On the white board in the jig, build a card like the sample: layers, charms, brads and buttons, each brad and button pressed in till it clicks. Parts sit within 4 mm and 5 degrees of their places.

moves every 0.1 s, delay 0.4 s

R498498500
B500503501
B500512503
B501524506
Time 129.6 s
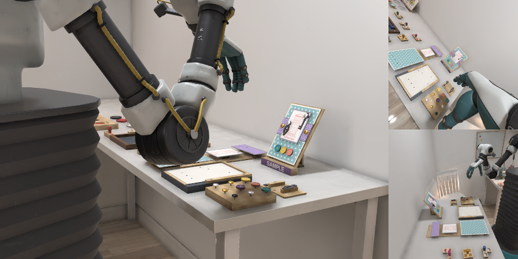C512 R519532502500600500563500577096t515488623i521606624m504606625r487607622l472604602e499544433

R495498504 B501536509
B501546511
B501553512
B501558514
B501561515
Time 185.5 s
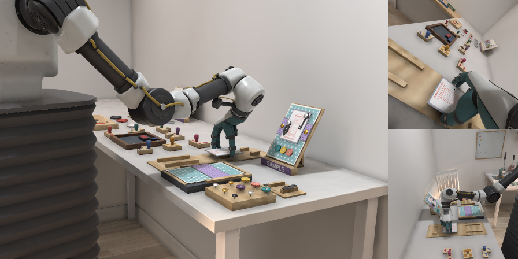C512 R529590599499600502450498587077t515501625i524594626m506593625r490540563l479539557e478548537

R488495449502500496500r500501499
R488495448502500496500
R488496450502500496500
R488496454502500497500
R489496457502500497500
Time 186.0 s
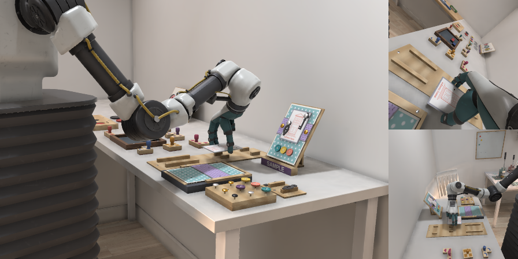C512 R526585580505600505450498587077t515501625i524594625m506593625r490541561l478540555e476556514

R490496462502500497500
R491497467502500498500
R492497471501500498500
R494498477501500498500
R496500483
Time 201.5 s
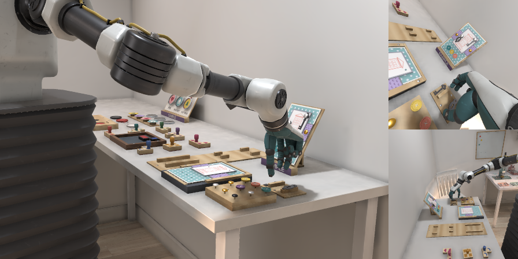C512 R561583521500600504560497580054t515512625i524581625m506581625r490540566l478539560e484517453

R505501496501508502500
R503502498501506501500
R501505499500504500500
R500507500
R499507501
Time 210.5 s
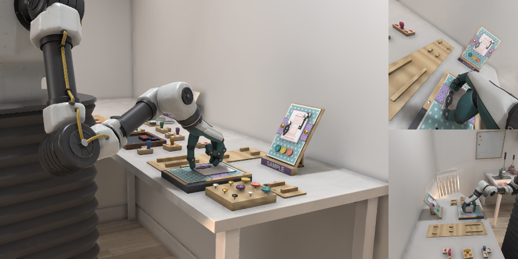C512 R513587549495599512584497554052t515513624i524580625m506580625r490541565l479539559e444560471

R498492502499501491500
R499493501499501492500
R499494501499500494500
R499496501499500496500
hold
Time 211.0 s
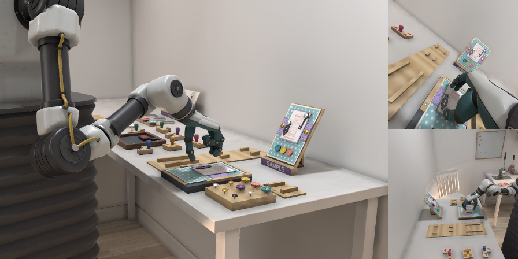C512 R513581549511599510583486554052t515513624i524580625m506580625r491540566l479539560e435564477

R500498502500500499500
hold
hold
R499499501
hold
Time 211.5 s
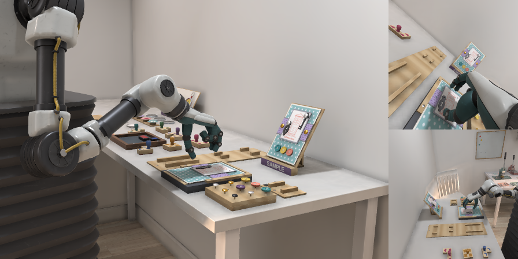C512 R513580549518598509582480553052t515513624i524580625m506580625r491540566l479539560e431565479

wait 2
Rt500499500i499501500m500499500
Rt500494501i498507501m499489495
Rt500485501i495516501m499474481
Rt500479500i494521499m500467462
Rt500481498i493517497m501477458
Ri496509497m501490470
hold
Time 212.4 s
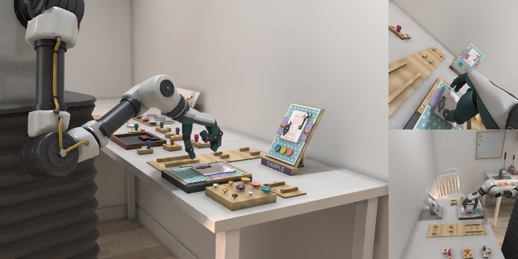C512 R513580549519598509582479553056t515507625i522589627m505567619r491540566l479539560e431565479

Rm500499495
hold
R504499499500500499500t500511501i499489500
R512499496500500496500i499488500
R523499490501500493500t500513500i500489499
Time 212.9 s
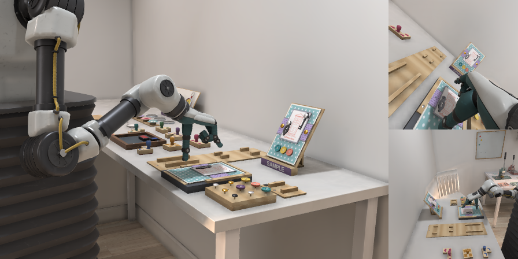C512 R513580549519598509582479553070t515488623i515602625m506544575r491540566l479539560e431565479

R534500485501499491500t500510496i500489488
R544502481500499492500t500511490i500495493
R548503481t500506493i500497492
R549505482498499501500t500502495i500498495
R547507483496499507500t500502496i500499499
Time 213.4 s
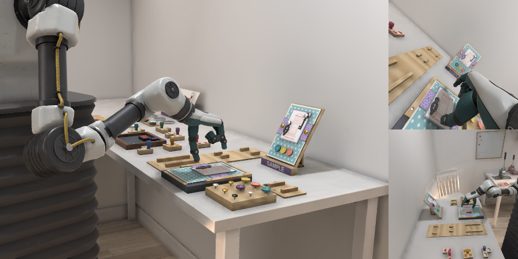C512 R522580545527596510580472554047t515503623i515587623m506543574r491540566l479539560e441559467

R542507485496500512500t500510497i501492499m500500499r500500499l500500499
R534506487496500513500t500502496i500499498m501500500r499500500l500499500
R527505490496500512500t500506500i501493498m500500499r500500499l500500499
R522505492496499511500t501513498i502488496m500500497r500500497l500500498
R517505494497499509500t500498498i500503499m500500501r500500501l500500501
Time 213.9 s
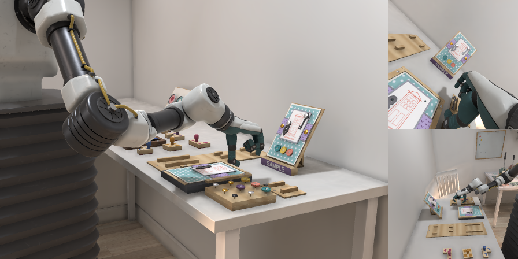C512 R547584536520598507580480556035t515512614i515581615m506543574r491540566l479539559e466542457

R513505496498500507500t500494498
R508506498498500505500m500500502r500500502
R503508499
R500508500
R499506500
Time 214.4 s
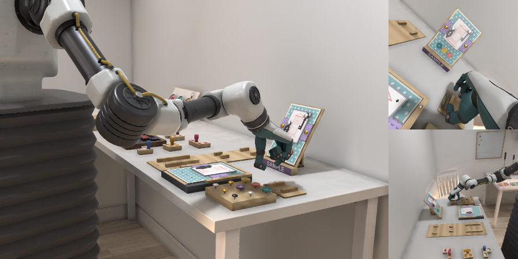C512 R558587531502600501582498557029t515517611i516578612m507543574r490540566l478539559e476541465

hold
hold
hold
hold
hold
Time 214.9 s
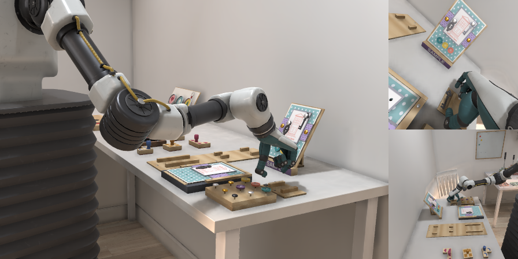C512 R559591531500600500582500557035t515513611i515581612m506543574r490540566l478539560e475544468

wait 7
R499504501501501499500
R498509501
R498511501
R499510501
R500506501
R499504501
hold
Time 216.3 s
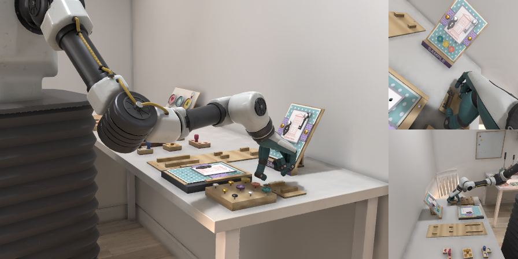C512 R559594531500600501582499557035t515513611i515581612m506543574r490540566l478539560e474546469

R499499500
hold
hold
hold
hold
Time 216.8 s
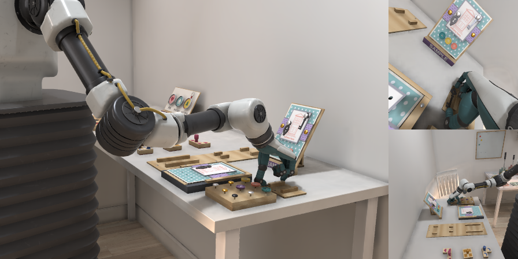C512 R559597531501600501582499557035t515513611i515581612m506543574r490540566l478539560e473547470

R499500501
R499501501
R499501501
R499498500
hold
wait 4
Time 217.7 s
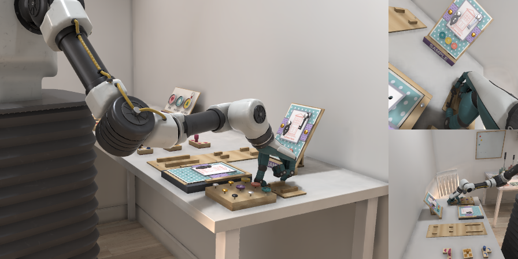C512 R559597531501600500582499557035t515513611i515581612m506543574r490540566l478539560e473547470

R499499501t500502500i500498500l501500499
R499500501t501507499i501493499m500500498r500501498l501501498
Rt500504500i500496500m500500499r500501500l500500499
R499500501t501509499i501492498m500500497r500501498l500500498
Rt500505499i500496499m500500497r500500497l500500497
R500501501t500502500i500499500m500500497
Rm500500498l500501498
Rt500503500i500498500m500500498r500501498
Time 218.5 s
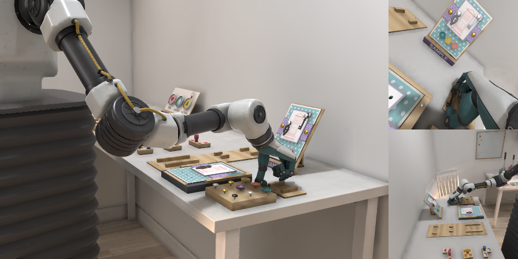C512 R559597531501600501582499557029t515516610i516577611m506544573r490541565l479539559e473548471

Rt500502500i500499500m500500499
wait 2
Rt501502500r499500501
R499500501r499500500
hold
Ri500499499m500500499r500500499l501500499
hold
Rm500500498r500500498
Rt500502499l500501499
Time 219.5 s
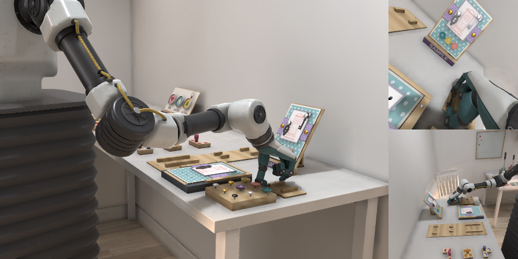C512 R559597532501600501582499557030t515516610i516577611m506544568r490541561l479540555e473548471

Rm500501498r500501498
Rl500501499
Rm500501498l500500499
Rr500501499l500500499
hold
Rm500500499r500500499
R499498501
R499497501
R499496501
R499494501
R498492501
R498490501
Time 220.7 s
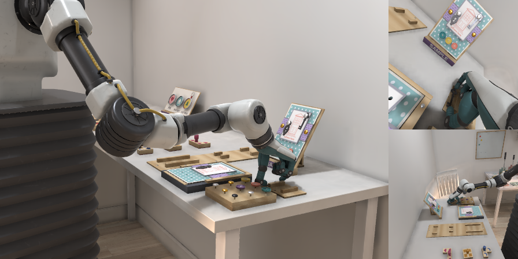C512 R559598532501600501582499557030t515516609i516577610m506545564r490542558l478541553e473548471

R499490501t500501499i500499499
R499489501t501500497i501500497m500499510r500498509l501498507
Rt501501498i500499498
R499496501i501497499
Rt500501499i500498499r500500502
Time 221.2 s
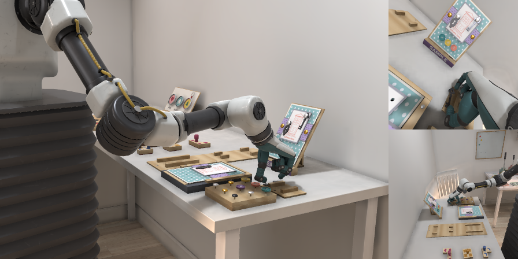C512 R558595532501600501582499557028t515518609i516576610m506545564r490542557l478541552e474546470

Ri500498500
Rt500502499i500498499
R499494500t500501500i500499500
R499488500t501509498i502491497m500500498r500500498l500500499
R502485502499500501500t500500501i500499500m500500501r499500500l500500501
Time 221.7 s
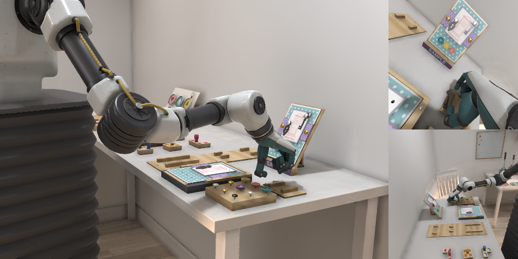C512 R558593532501600501582499557024t516519606i517573607m506544574r490540566l479539559e474546469

R505486505498500504500t500500501i499502501m500500501r500500501l500500501
R508489507497501505500i499505502r500500501l500500501
R507493507497501504500
R505495505497500503500
R503496503498500502500
R501497502
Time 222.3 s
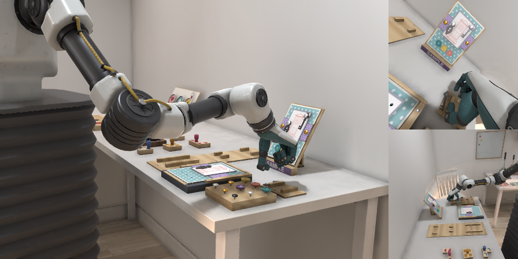C512 R560587533497600499583503556020t516522607i517571607m506544574r490540566l479539560e478545472

R500497501500500501500
hold
hold
hold
Rt502500500i500501501
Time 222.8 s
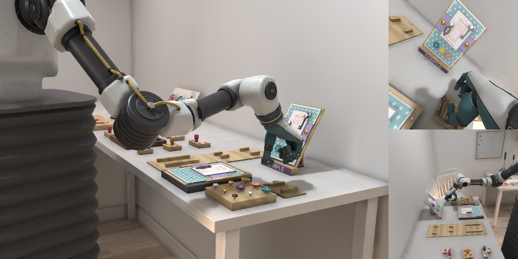C512 R562586535493600495583508556021t516522607i517572608m506544575r490540566l478539560e480546478

Rt518510503i499512506m499500509r500500502
Rt540528499i501539507m498517538r499501520l501498507
Rt548548487i503555498m497565549r496532550l495513535
Rt533559472i509551487m499598524r492585542l486551542
Rt503558465i508530486m500591489r493601508l479579519
Ri507512491m501550476r496573481l483566494
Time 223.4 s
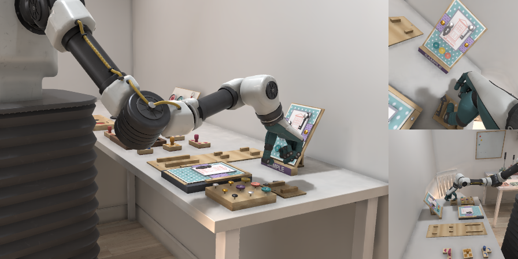C512 R562586535492600496583509556020t527526609i516579612m506543580r490540568l478539560e480546478

Rt490516489i503505496m500511492r500520489l493532486
Rt494499503i497489510m500487509r501499501l500509493
Rt495483512i491456526m499445521r502467517l502493505
Rt486469514i491424525m501408495r505422505l509453513
Rt475458507i496424512m502415461r506411471l516425489
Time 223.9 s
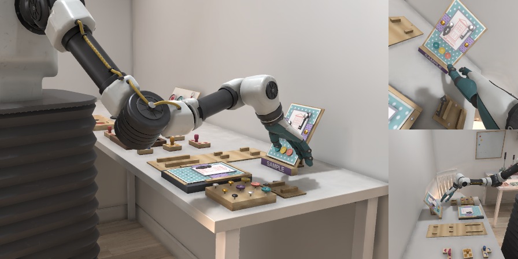C512 R562586535492600496583509556028t562601574i526639602m504650605r482641602l459614593e480546478

Rt470460496i500454500m502450454r505438448l515436465
Rt478472494m501486472l513470458
Rt487485495i500496499l506495477
Rt493496497i500496499m500499494r500499495l501499493
R499501500t497498498m500500495l500500497
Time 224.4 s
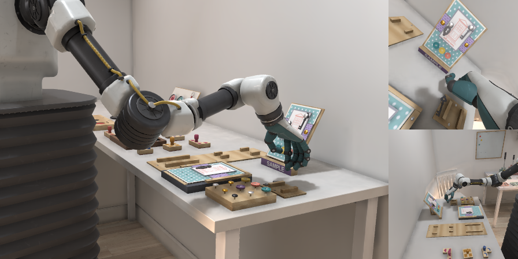C512 R562586535492600496583509556000t540567587i517561628m505549595r488549597l468552594e480546478

R499507500499500499500
R499512500t499499499
R499512500
R499510500
R499507500
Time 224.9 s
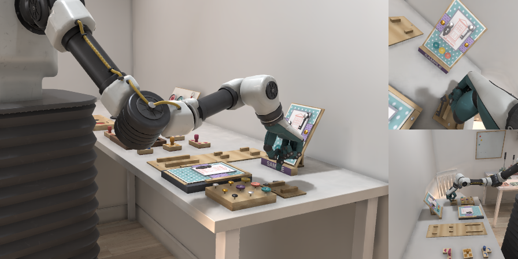C512 R562587535493600495583509556000t522545581i517549625m506543575r490540567l477538560e480547478

R499504500
hold
hold
hold
hold
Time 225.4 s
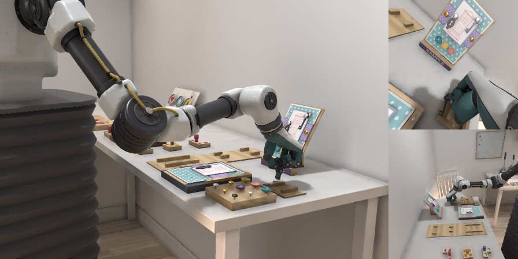C512 R562593535493600495583509556000t521545581i517548625m506544574r490540567l477539559e478549480

hold
R498499500
R497500500
R497500500
R498500501
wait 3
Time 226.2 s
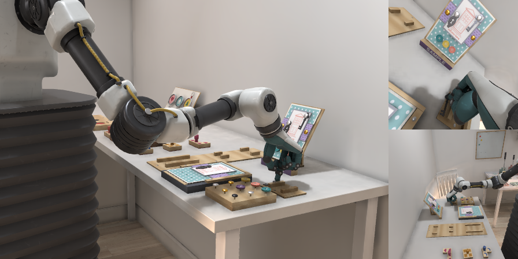C512 R562594534493600495583509556000t521545581i517548625m506544574r490540567l477539559e478549480

R499499500500501500500
R498499499500502500500
R498499499500502500500
R498499499500502500500
R498499499500502500500
R498499499500502500500
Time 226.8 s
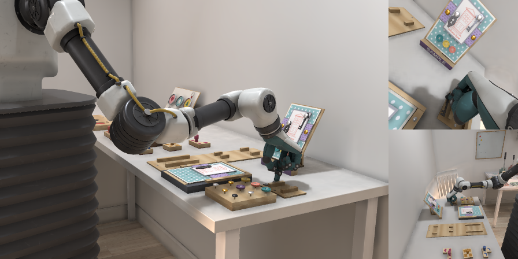C512 R562594535493600495583509555000t521544580i517548624m506544574r490540567l477539559e477549480

R498499499500502500500
R498499499500502500500
R498499499500502500500
R498499499
R498499499500502500500
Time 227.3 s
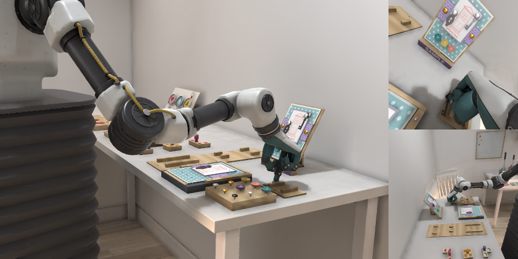C512 R561594534493600495585508552000t521544580i517548625m506544574r490540567l477539559e477549479

R498499499500502500500i500501500
R498499499500502500500
R498499499500502500500
R498499499i500503501
R498499499500502500500i499504501
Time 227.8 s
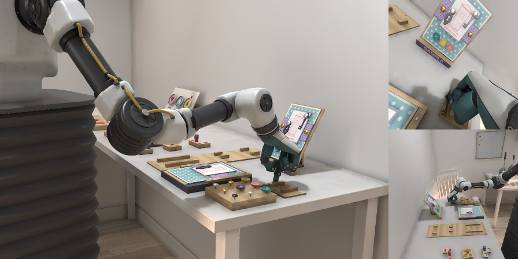C512 R561594533493600496587508549000t521544580i517548624m506544574r490540567l477539559e476549479

hold
R498500499499502500500i499503501
Ri500498500
R499500500
R499500500500500500500
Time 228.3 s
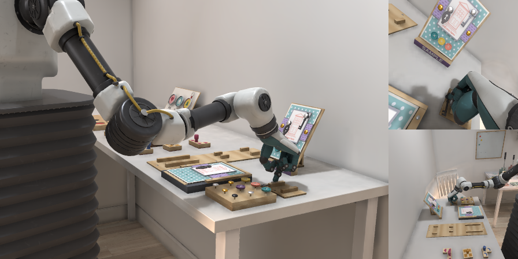C512 R560594533492600496589508546000t521544580i517549625m506544574r490540567l477539559e476549478

hold
hold
hold
hold
hold
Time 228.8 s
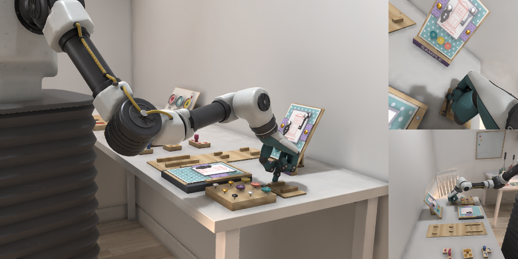C512 R560594532493600496589508545000t521544580i517547624m506544574r490540567l477539559e476550478

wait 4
Ri500501500
hold
R498499500500501500500
R497499500
R497499499500502500500
R497498498500502500500i499503501
R496498498500502500500
R496499499500502500500i499503501
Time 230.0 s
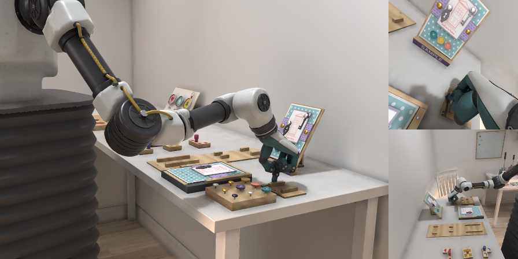C512 R560594532492600496589509544000t521544580i518546624m506544574r490540567l477539559e475550478

R497499499500502500500i499503501
R497499499500502500500
R496500499500502500500
R496500499
R496500499500502500500
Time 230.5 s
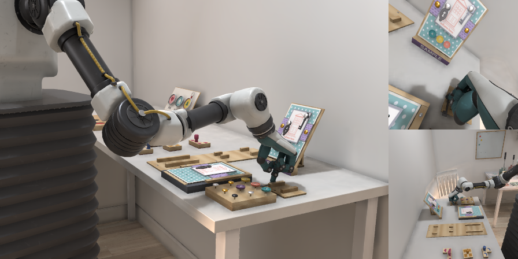C512 R558594531492600496591508541000t521544580i517548625m506544574r490540567l477539559e474549476

R496500499
R496500499500502500500i500499500
R496500499499502500500
R496500499499502500500
R496500499500502500500
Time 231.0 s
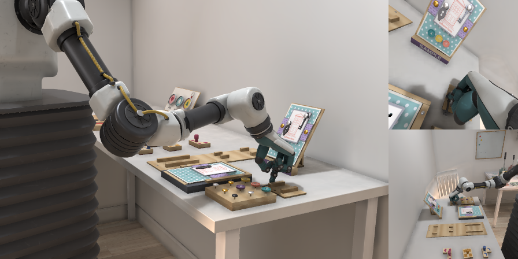C512 R557594531493600497592508538000t521544580i517550625m506544574r490540567l477539559e474549475

R497500499500502500500i500499500
R497499499500502500500
R497499499500502500500i500501500
R497499499i500501500
R497499500500501500500
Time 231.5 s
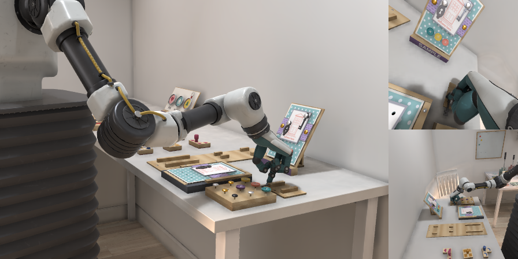C512 R556594530493600497594508534000t521544580i517548625m506544574r490540567l477539559e473550474

hold
hold
Ri499503501
hold
hold
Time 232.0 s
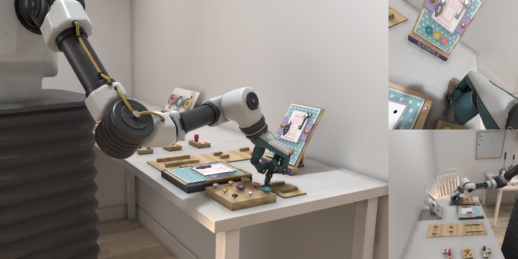C512 R555594529492600497594508532000t521544580i518546624m506544574r490540567l477539559e472550473

R500496501i499503501
R500494501i499503501
R499489501
R499486500i500499500
R499484500
R499485500
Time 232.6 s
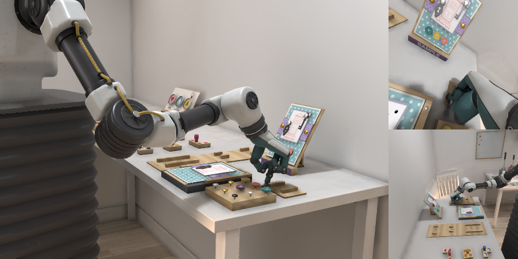C512 R555593529492600497594508532000t521544580i517549625m506544574r490540567l477539559e472549473

R499487501
R499490501
hold
hold
hold
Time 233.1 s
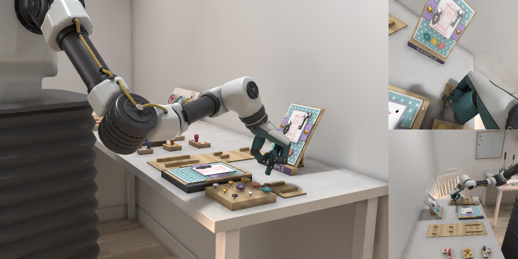C512 R555587529492600497594508532000t521544580i517548624m506544574r490540567l477539559e475546470

Rt500500502i500503501
Rt499498518i498517504
Rt496481538i497538504l501500500
Rt495458540i498549499
Rt495448524i500541495
Rt498463507
Rt499481499
